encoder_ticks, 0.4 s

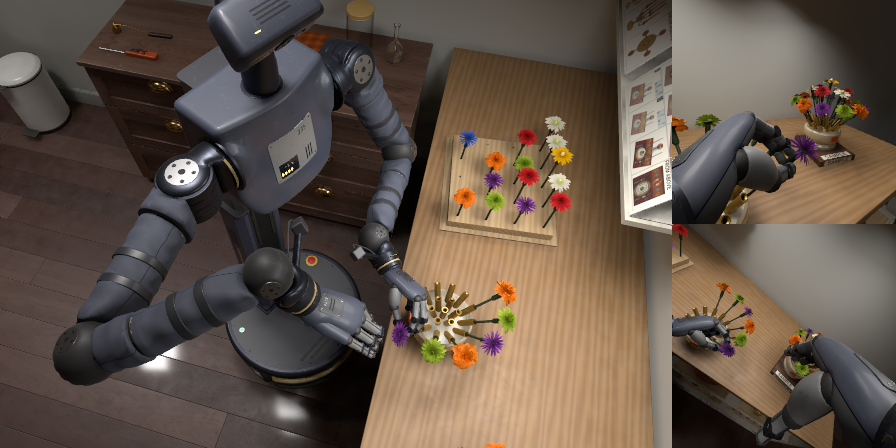R joints 91 70 -67 128 -93 77 -150, 442 -221 1240, 0 -1 -100, 87 49 0, 96, tips 15 -12 123, 21 106 124, 4 106 125, -13 107 122, -28 104 102. L joints 18 21 -63 111 142 50 -70, 492 -63 996, 48 -65 -59, -87 -27 -41, 4, tips 15 -37 124, 24 -57 125, 6 -55 125, -10 -43 56, -22 -41 51. Torso joints 819. Base. Camera 650 -461 2076, -36 40 -84, 75 66 -1
3085,2846,1291,3506,993,2924,342,96,15,-12,123,21,106,124,4,106,125,-13,107,122,-28,104,102,2256,2282,1336,3308,3669,2618,1253,4,15,-37,124,24,-57,125,6,-55,125,-10,-43,56,-22,-41,51,819,0,0,2048

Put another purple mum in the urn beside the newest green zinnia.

3086,2845,1291,3506,993,2924,342,96,15,-12,123,21,106,124,4,106,125,-13,107,122,-28,104,102,2249,2296,1339,3299,3656,2593,1271,0,17,-47,121,23,-53,124,6,-50,123,-10,-43,56,-21,-41,51,819,0,0,2048
